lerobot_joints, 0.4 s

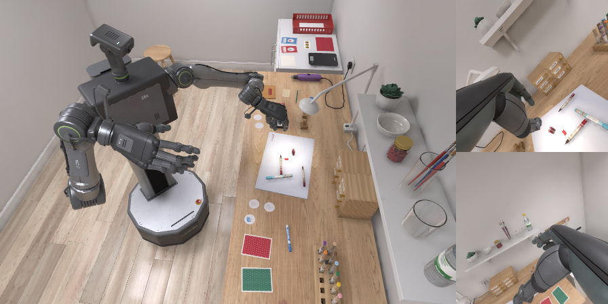R joints 90 29 82 62 -96 69, 706 -61 1537, 2 83 -56, 100 3 9, 114, tips 18 -13 147, 25 124 148, 5 125 149, -15 125 145, -33 123 122. L joints 16 64 135 28 -109 58, 526 535 1044, 12 24 -96, -83 -51 -23, 17, tips 18 -31 148, 18 -80 149, 7 -52 89, -12 -48 78, -26 -46 71. Torso joints 726. Camera 1207 -250 2102, -53 36 -77, 61 79 -5
{"right_j1.pos": 90.4, "right_j2.pos": 29.4, "right_j3.pos": 82.1, "right_j4.pos": 62.2, "right_j5.pos": -96.3, "right_j6.pos": 68.6, "right_grip.pos": 100, "right_thumb_x.pos": 17.8, "right_thumb_y.pos": -12.7, "right_thumb_z.pos": 147.0, "right_index_x.pos": 25.1, "right_index_y.pos": 124.1, "right_index_z.pos": 148.4, "right_middle_x.pos": 4.7, "right_middle_y.pos": 124.6, "right_middle_z.pos": 149.1, "right_ring_x.pos": -14.9, "right_ring_y.pos": 125.1, "right_ring_z.pos": 144.7, "right_little_x.pos": -33.4, "right_little_y.pos": 123.0, "right_little_z.pos": 122.4, "left_j1.pos": 16.0, "left_j2.pos": 64.4, "left_j3.pos": 135.2, "left_j4.pos": 28.4, "left_j5.pos": -108.6, "left_j6.pos": 58.4, "left_grip.pos": 15, "left_thumb_x.pos": 18.0, "left_thumb_y.pos": -31.1, "left_thumb_z.pos": 147.7, "left_index_x.pos": 18.4, "left_index_y.pos": -80.3, "left_index_z.pos": 149.2, "left_middle_x.pos": 7.3, "left_middle_y.pos": -52.4, "left_middle_z.pos": 88.7, "left_ring_x.pos": -11.8, "left_ring_y.pos": -48.2, "left_ring_z.pos": 78.5, "left_little_x.pos": -25.5, "left_little_y.pos": -46.1, "left_little_z.pos": 70.8, "t1.pos": 726.2}

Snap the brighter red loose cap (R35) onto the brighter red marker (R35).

{"right_j1.pos": 90.4, "right_j2.pos": 29.4, "right_j3.pos": 82.1, "right_j4.pos": 62.2, "right_j5.pos": -96.3, "right_j6.pos": 68.6, "right_grip.pos": 100, "right_thumb_x.pos": 17.7, "right_thumb_y.pos": -12.6, "right_thumb_z.pos": 147.0, "right_index_x.pos": 25.1, "right_index_y.pos": 124.1, "right_index_z.pos": 148.4, "right_middle_x.pos": 4.7, "right_middle_y.pos": 124.6, "right_middle_z.pos": 149.1, "right_ring_x.pos": -14.9, "right_ring_y.pos": 125.1, "right_ring_z.pos": 144.7, "right_little_x.pos": -33.4, "right_little_y.pos": 122.9, "right_little_z.pos": 122.4, "left_j1.pos": 14.1, "left_j2.pos": 47.4, "left_j3.pos": 121.0, "left_j4.pos": 3.2, "left_j5.pos": -109.5, "left_j6.pos": 37.2, "left_grip.pos": 16, "left_thumb_x.pos": 17.9, "left_thumb_y.pos": -30.6, "left_thumb_z.pos": 147.9, "left_index_x.pos": 18.1, "left_index_y.pos": -80.8, "left_index_z.pos": 149.2, "left_middle_x.pos": 7.2, "left_middle_y.pos": -52.3, "left_middle_z.pos": 88.7, "left_ring_x.pos": -11.9, "left_ring_y.pos": -48.3, "left_ring_z.pos": 78.6, "left_little_x.pos": -25.2, "left_little_y.pos": -46.0, "left_little_z.pos": 70.7, "t1.pos": 726.3}
